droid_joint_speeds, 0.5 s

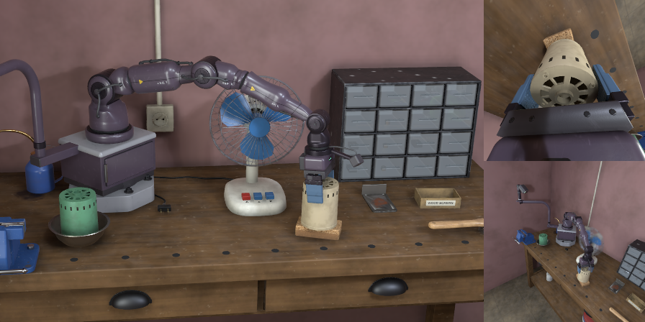R joints -16 71 2 42 -2 62 1, 571 170 118, 9 2 -100, 29 -96 0, 86. Camera 1542 -1402 923, -57 73 -37, 79 62 1

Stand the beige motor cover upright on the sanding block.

[0.00, 0.00, 0.00, 0.00, 0.00, 0.00, 0.00, 0.00]
